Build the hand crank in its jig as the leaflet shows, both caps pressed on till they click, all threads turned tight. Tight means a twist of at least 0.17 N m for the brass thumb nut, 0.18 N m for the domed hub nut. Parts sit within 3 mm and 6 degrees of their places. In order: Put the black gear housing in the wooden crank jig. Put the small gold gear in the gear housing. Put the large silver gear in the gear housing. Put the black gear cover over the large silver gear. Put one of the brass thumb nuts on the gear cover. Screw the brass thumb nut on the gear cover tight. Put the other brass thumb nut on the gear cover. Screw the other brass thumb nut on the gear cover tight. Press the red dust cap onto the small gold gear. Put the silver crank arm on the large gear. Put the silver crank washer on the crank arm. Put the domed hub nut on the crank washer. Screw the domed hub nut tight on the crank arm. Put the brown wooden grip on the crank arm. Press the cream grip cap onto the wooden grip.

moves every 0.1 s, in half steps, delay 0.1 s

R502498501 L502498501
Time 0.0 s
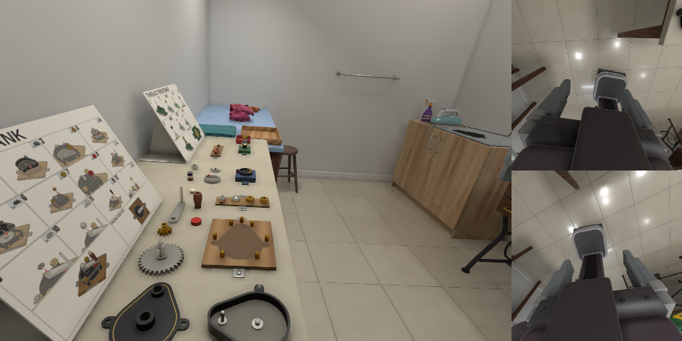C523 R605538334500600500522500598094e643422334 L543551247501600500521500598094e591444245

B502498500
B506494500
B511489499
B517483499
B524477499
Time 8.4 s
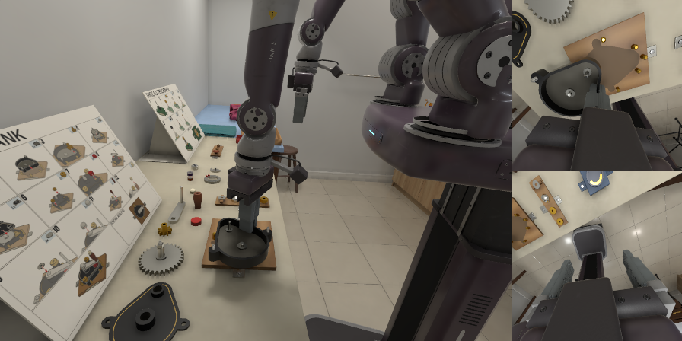C523 R536538447500600500525500597094e575422445 L503579367499600501562500578004e518453366

L522522564499558502500
L513534535499532502500
L507524512500514500500
hold
L502496499
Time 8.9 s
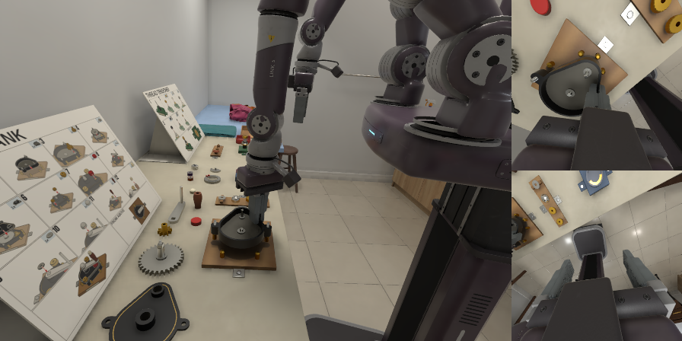C523 R536538447500600500525500597094e575422446 L507585378500600500586500550004e518459375

hold
hold
L500496500499500502500
L501500498
L501504496
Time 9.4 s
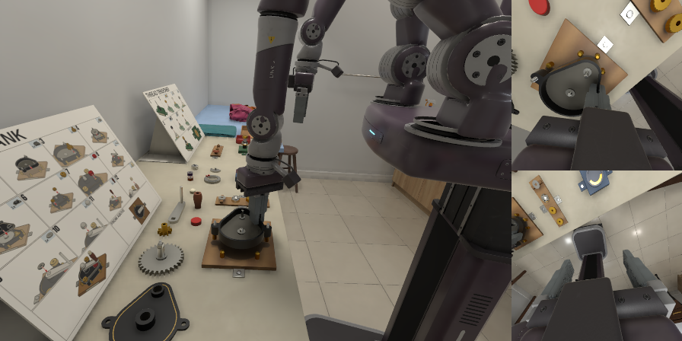C523 R536538447500600500525500597094e574422446 L507585378500600500586500551004e518459375

Re500500500 L501506496e485508502
L501504498e485506502
L502504499
L500504500
L501506498
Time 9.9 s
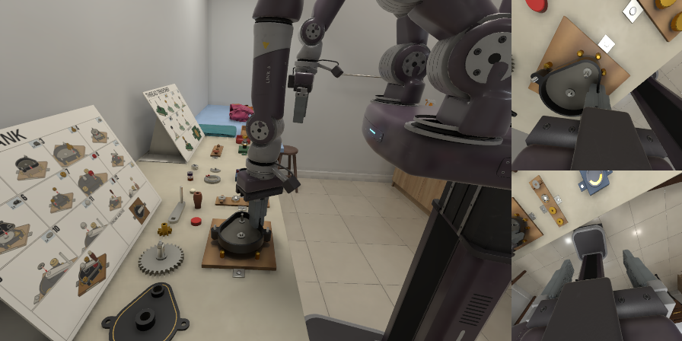C523 R536538447500600500525500597094e574422446 L507588378500600500586500551004e515462375

L502506499
L502504501
L502504501
L502506501
L502506501
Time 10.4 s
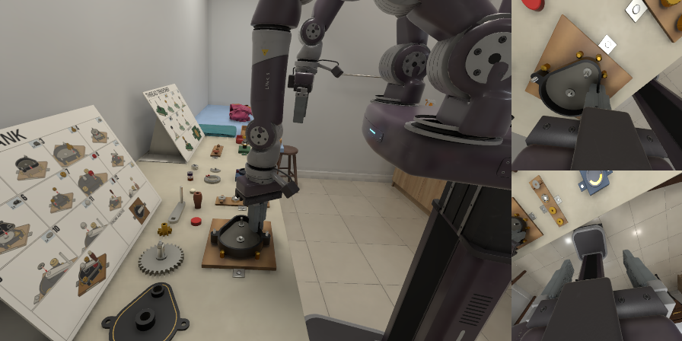C523 R536538447500600500525500597094e574422446 L507591378500600500586500550004e514464375

L502506501
L502504499
L504506499499500502500
hold
L502496499
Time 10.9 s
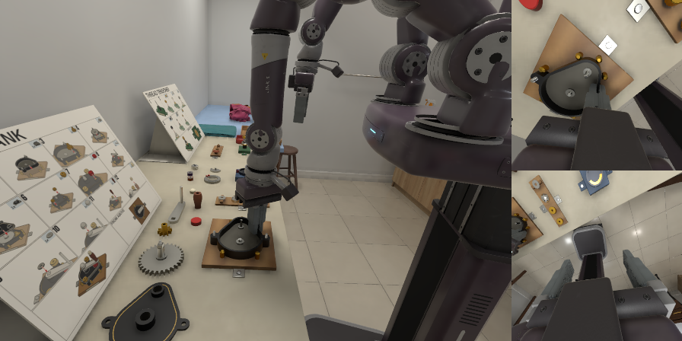C523 R536538447500600500525500597094e574422446 L506592378499600500586501550004e514465376

hold
hold
hold
hold
hold
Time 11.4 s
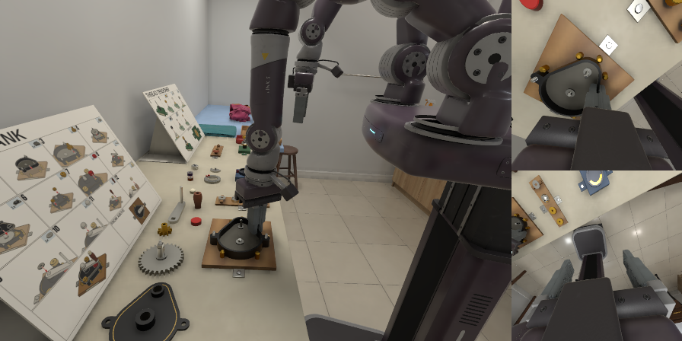C523 R536538447500600500525500597094e574422446 L506592378499600500586501550004e514465376

L504498501500500500512
hold
hold
L504500499
hold
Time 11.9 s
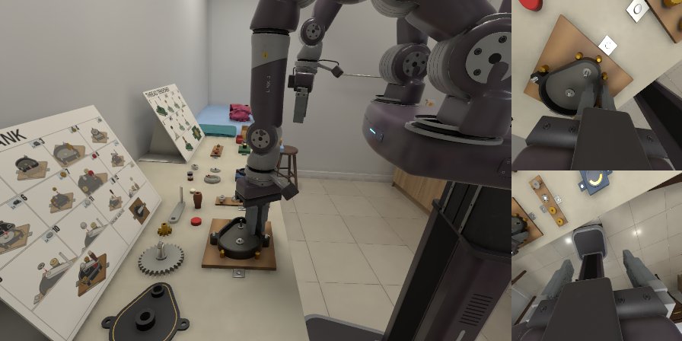C523 R536538447500600500525500597094e574422446 L507591378499600500586501550016e514465376

hold
hold
hold
L498468499500498500514
L488440499
Re498500499 L454444500500492500500e515458481
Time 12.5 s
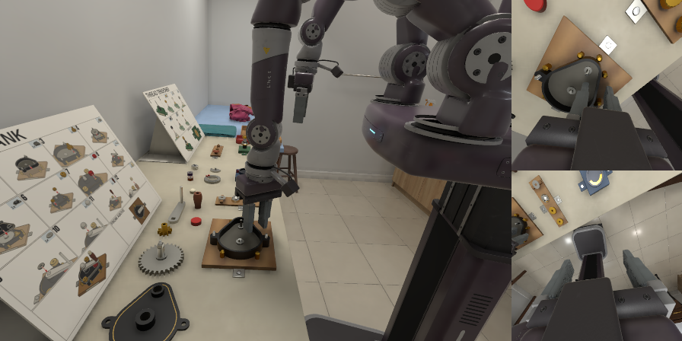C523 R536538447500600500525500597094e574422446 L505586378499600500586501551030e516459375

L417464500500486500500
L392482500500482500500
L384492502500480500500
L384498502500480500500
L385498502500480500500
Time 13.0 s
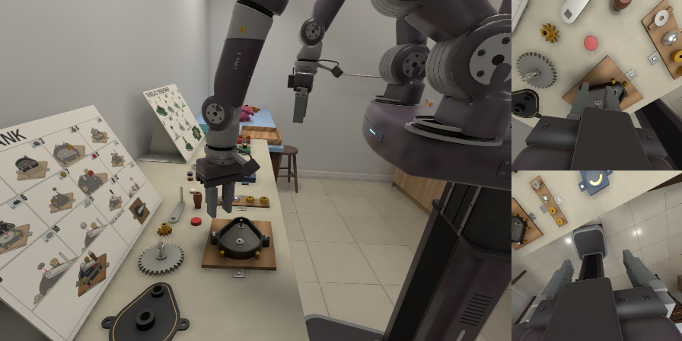C523 R536538447500600500525500597094e574421446 L478581378500600500577500564030e511463370

L390500501499480502500
L394504501499482502500
L411514501499486502500
L440524500501490502500
L469518500
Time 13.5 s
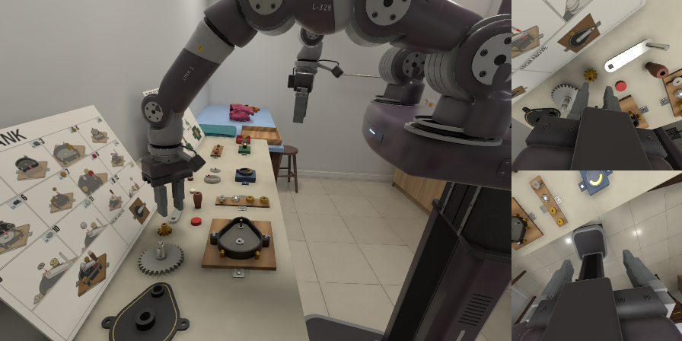C523 R536538447500600500525500597094e574421446 L454584379501600500567499574030e504480369

L491506502
hold
L504498501499500502500
hold
L502502499
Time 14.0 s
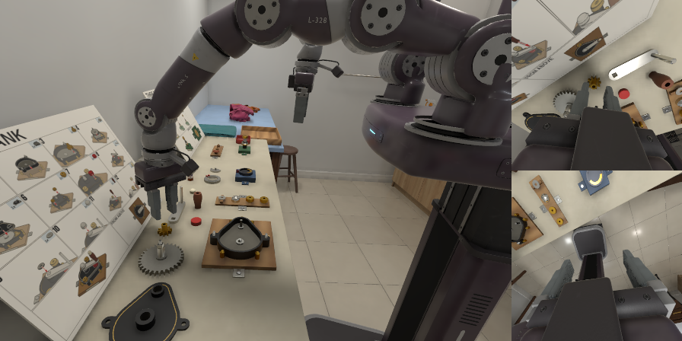C523 R536538447500600500525500597094e574421446 L452585379500600500566500575030e504482369

L502514494500498500500
L505528489
L505534491500498500500
L503532495
L503520497
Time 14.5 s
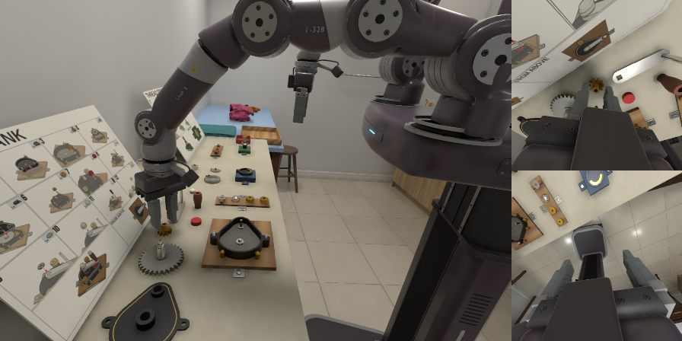C523 R536538447500600500525500597094e574421446 L453592377500600500565500576030e503487368

hold
L502498501
hold
L502498501500500500470
hold
hold
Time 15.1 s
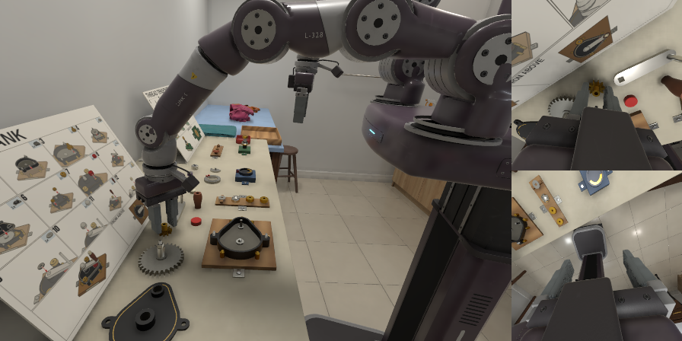C523 R536538447500600500525500597094e574421446 L453593377500600500565500576013e503488368

hold
hold
hold
L502470501
L506442500
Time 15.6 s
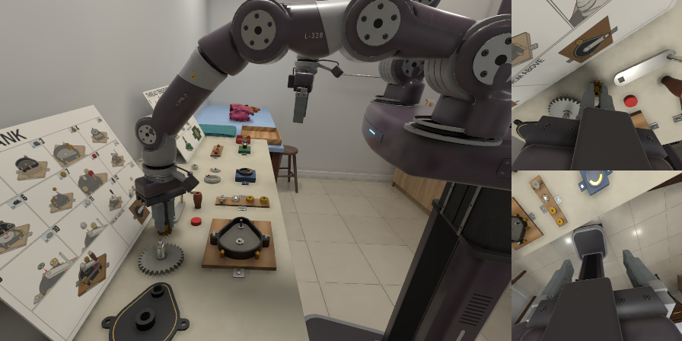C523 R536538447500600500525500597094e574421446 L453591377500600500565500576012e503486368

L529426501500496500500
L557430505500492500500
L582452510501488498500
L600478512501484498500
L608494513501484498500
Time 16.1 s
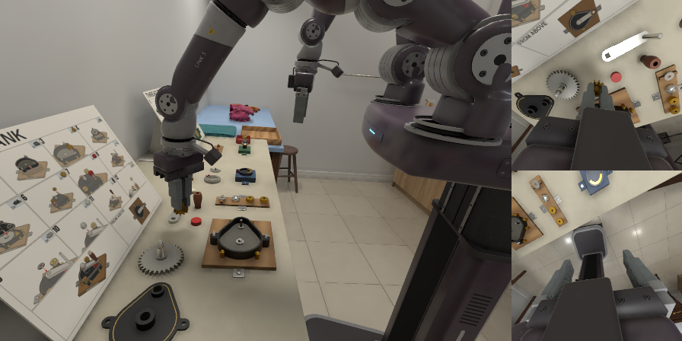C523 R536538447500600500525500597094e574421446 L468578379499600500559500581012e510465369

L611498511501484498500
L611502511499484498500
Re500500500 L605506512499484498500e521472522
L585512508501486498500
L561518506501490498500
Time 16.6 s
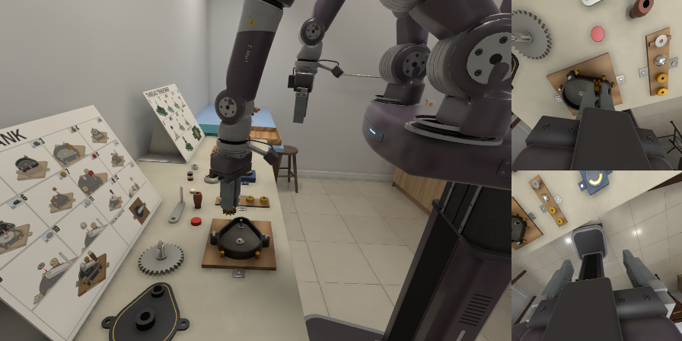C523 R536538447500600500525500597094e574421446 L494579381499600500547501588012e516456374

L532514503
L512504501
hold
hold
hold
L502502501
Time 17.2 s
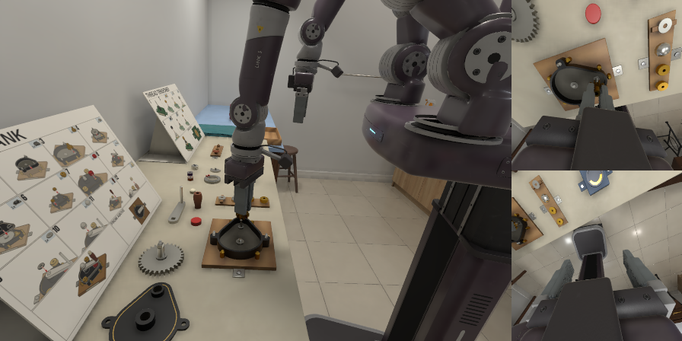C523 R536538447500600500525500597094e574421446 L498581382500600500545500589012e517457376

L500508500502498501500
L500510500
L501508498
L501508498
L502508501
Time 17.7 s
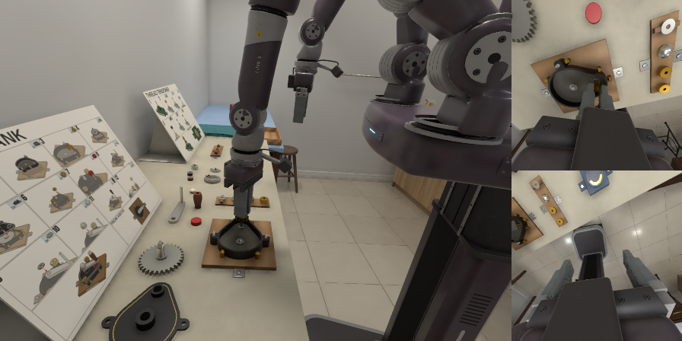C523 R536538447500600500525500597094e574422446 L498584382500600501544499590012e516459375

L502508501
L502508499
L502508499
L502508501
L502508501
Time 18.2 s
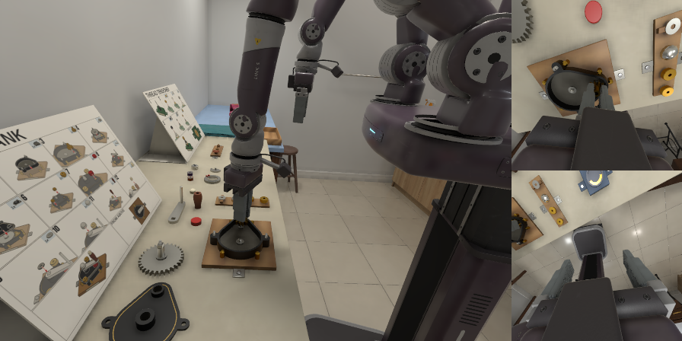C523 R536538447500600500525500597094e574421446 L498586382500600501544499590012e515461376

L502508499
L502508499
L502508501
L502508501
L502508499
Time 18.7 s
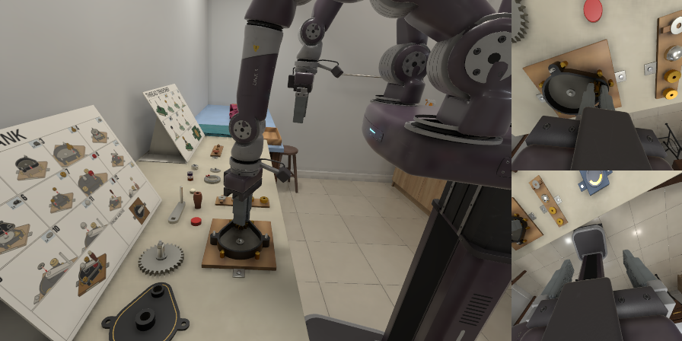C523 R536538447500600500525500597094e574421446 L498589382500600501544499590012e514464376

hold
L500498500
L502498499
hold
hold
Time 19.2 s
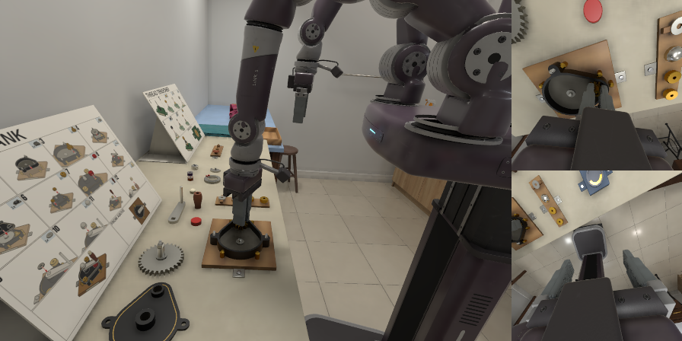C523 R536538447500600500525500597094e574422446 L498589382500600501544499590012e514464376

hold
hold
L502500501500500500512
hold
hold
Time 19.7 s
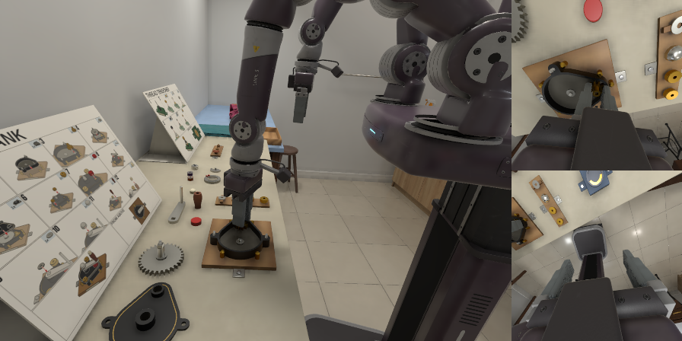C523 R536538447500600500525500597094e574421446 L498589382500600501544499590024e514464376

hold
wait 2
L499474498500498500508
L492452492500496500500
L467448477500490500500
L440460461498482499500
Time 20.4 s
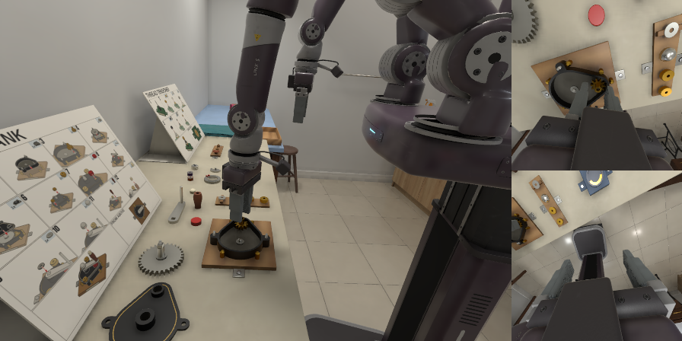C523 R536538447500600500525500597094e574421446 L495582380500600501541499591032e515458373

L424480451498476499500
L417494447500474500500
L415500446500474500500
L417500447500476500500
L421498448498476501500
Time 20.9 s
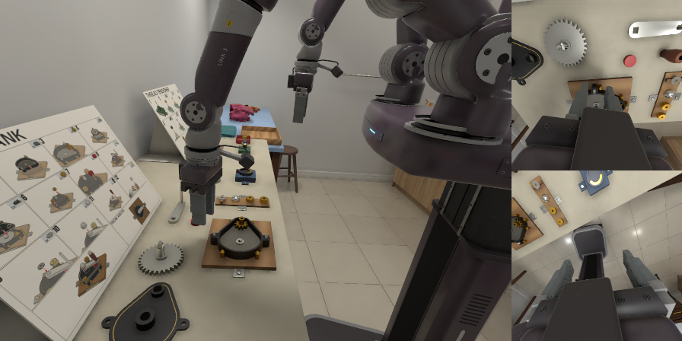C523 R536538447500600500525500597094e574421446 L473579367501600501520499598032e509463362

L422498450498476501500
L437500458499478502500
L453500469499484502500
L476500483499492502500
L493498496
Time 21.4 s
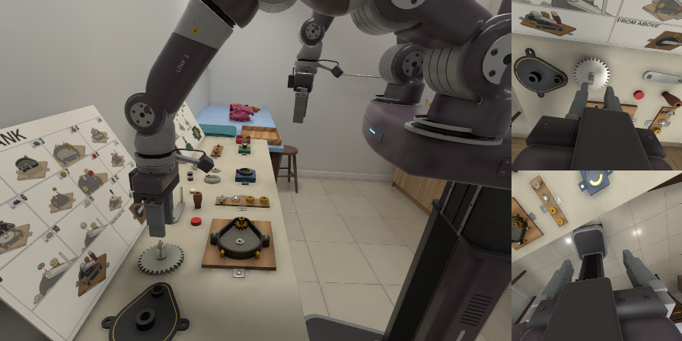C523 R536538447500600500525500597094e574421446 L458580357501600500504500600032e505471355

hold
hold
L506514491500498500500
L507528483500496500500
L506540487499496502500
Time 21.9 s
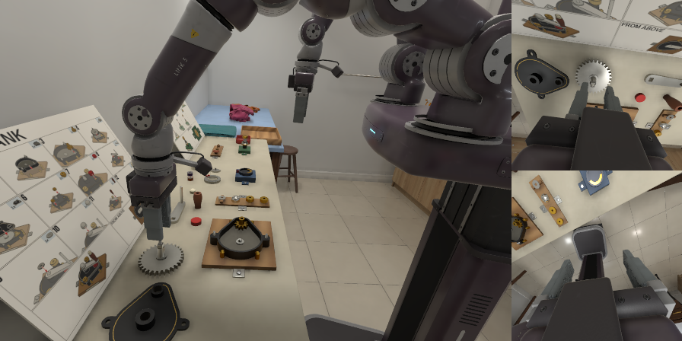C523 R536538447500600500525500597094e574421446 L458583355501600500502500600032e504473354

L503544495
L504542499
L502534501
L502520501
L502508501500500500500
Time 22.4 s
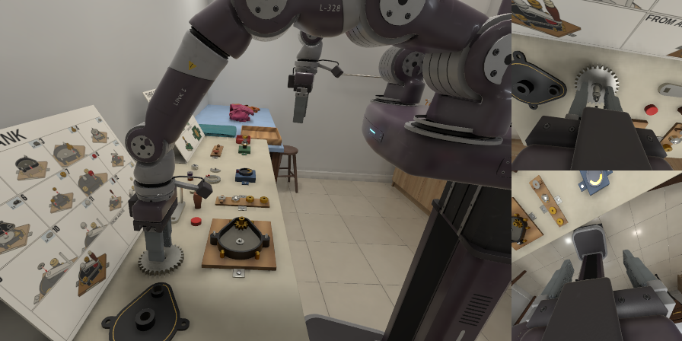C523 R536538447500600500525500597094e574421446 L459593354500600500501500600032e503481354

hold
hold
L504496501500500500468
hold
hold
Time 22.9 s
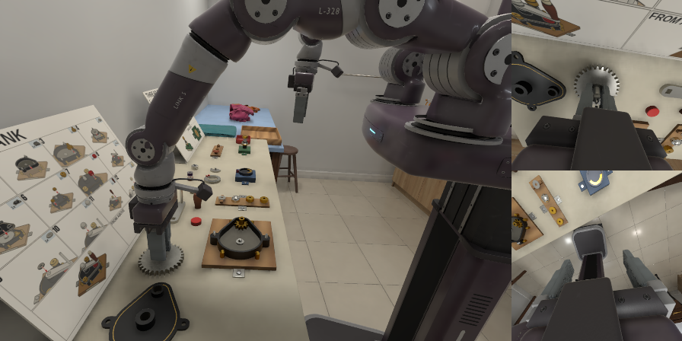C523 R536538447500600500525500597094e574421446 L459593354500600500501500600013e502481354

hold
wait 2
L502472501
L503446503
L519426507
L543422516
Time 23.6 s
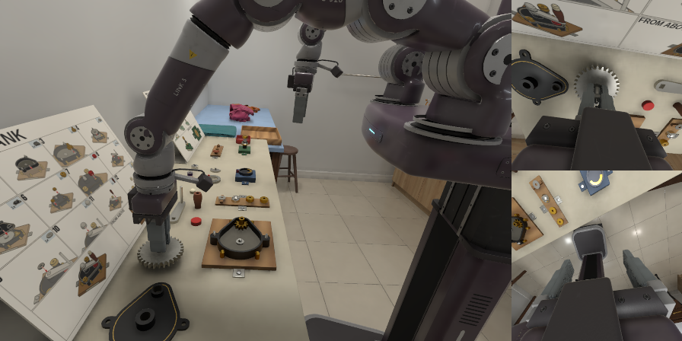C523 R536538447500600500525500597094e574421446 L460584355500600500501500600013e504473354

L570444525
L587474530
L597492532
L596494534
L596498534
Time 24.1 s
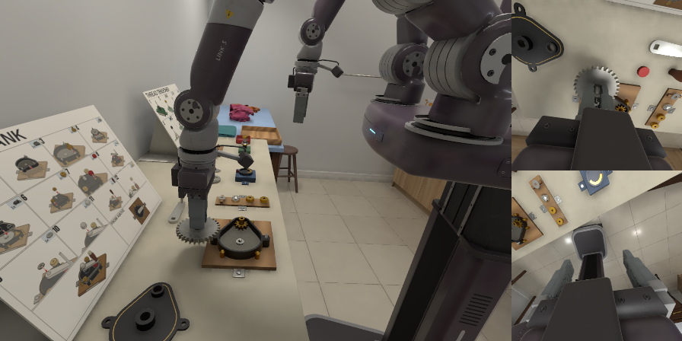C523 R536538447500600500525500597094e574421446 L482577362499600500501500600013e512457360

L593500531
L574508524
L554512516
L529508508
L510500503
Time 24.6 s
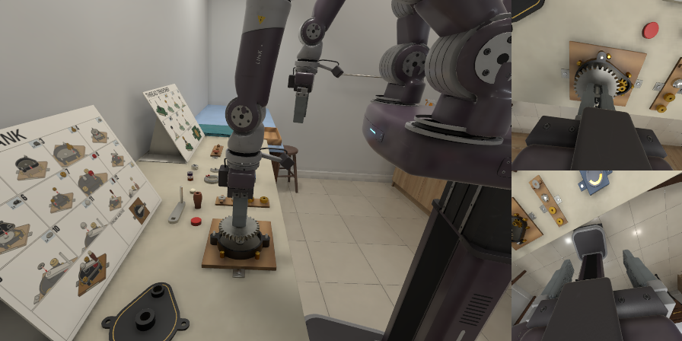C523 R536538447500600500525500597094e574422446 L498580368500600500501500600013e516455365

hold
hold
hold
L502500501
L502506501
L502508501
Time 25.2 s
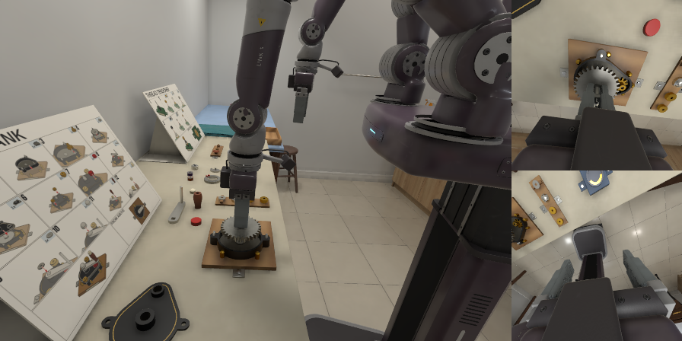C523 R536538447500600500525500597094e574421446 L498581368500600500501500600013e515456365

L502506501
L502506501
L502508501
L502508501
L502506501
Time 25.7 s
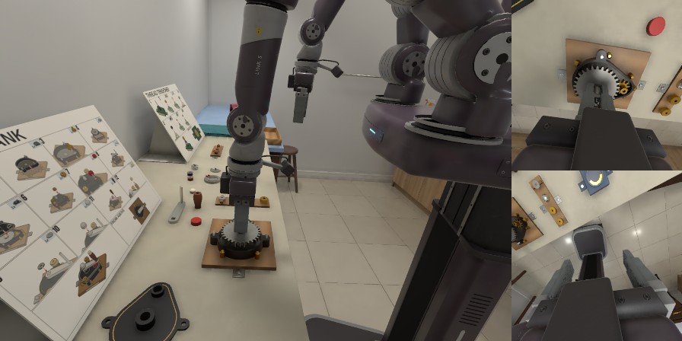C523 R536538447500600500525500597094e574421446 L498584368500600500501500600013e514459365

L502506501
L502506501
L502506501500502500500
L502506499
L502508499
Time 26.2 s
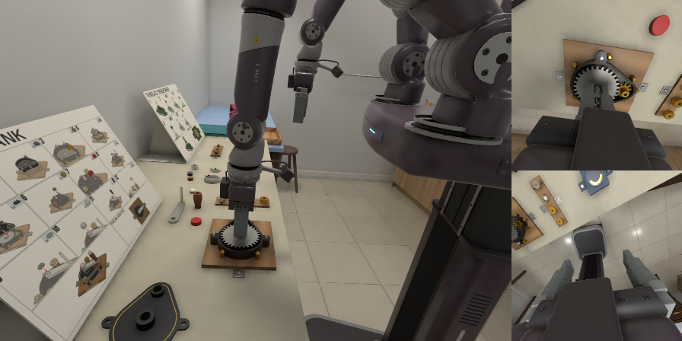C523 R536538447500600500525500597094e574421446 L498587368500600500502500600013e513461365

L502508501
L502506501
L502506501
hold
L502496501
